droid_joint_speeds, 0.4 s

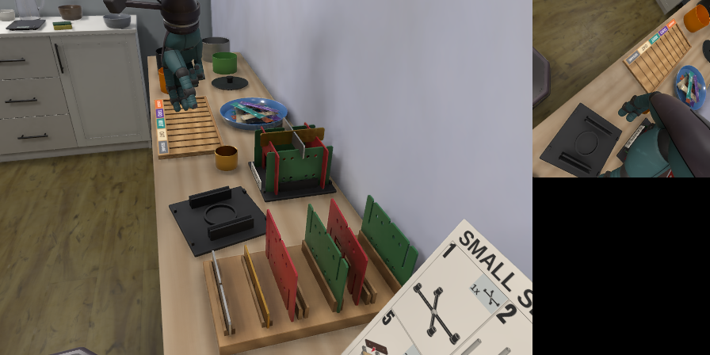R joints -5 34 6 109 18 34 -104, 459 89 260, 12 -39 -91, -11 91 -41, 83, tips 15 -2 125, 23 95 125, 6 96 125, -10 40 66, -21 39 60. Torso joints 868. Camera 365 -628 553, 28 79 -54, 95 -32 3

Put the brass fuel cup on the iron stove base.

[-0.20, 0.13, 0.11, 0.16, 0.25, -1.00, 0.26, 0.14, 0.000, 0.000, 0.000, 0.000, 0.000, 0.000, 0.000, 0.000, 0.000, 0.000, 0.000, 0.000, 0.000, 0.000, 0.000, 0.000]
